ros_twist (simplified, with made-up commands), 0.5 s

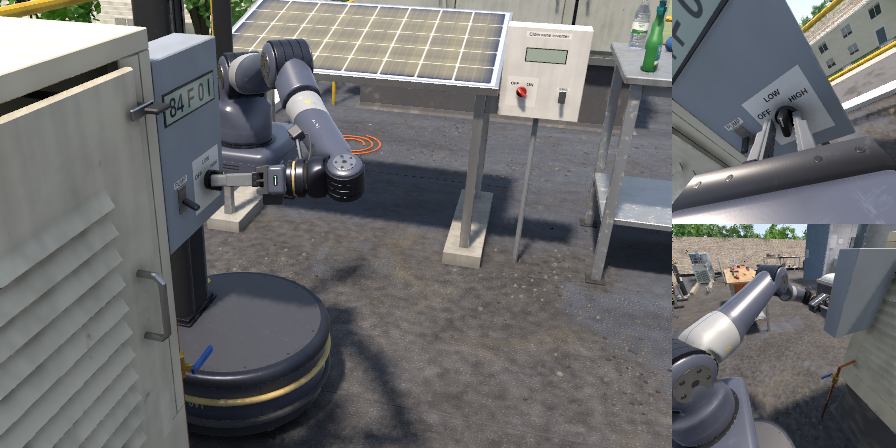R 256 -570 961, -97 -24 -6, -21 92 -33, 27. Camera 754 -1597 1425, -24 87 -44, 96 27 2

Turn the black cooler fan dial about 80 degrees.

twist: {linear: {x: 0.031, y: 0.009, z: -0.020}, angular: {x: 0.10, y: 0.01, z: 0.08}}
gripper: {position: 0.046}
